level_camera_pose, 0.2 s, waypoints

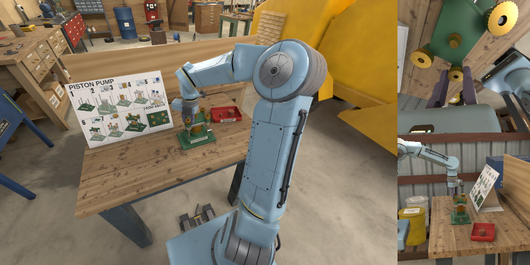R -33 420 515, 1 100 0, 93 0 -37, 26. Base. Camera 573, 0 69 73, 100 0 0
R492605379501600500593500463026 B500500500

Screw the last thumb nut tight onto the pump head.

R491605377500600501568500427018
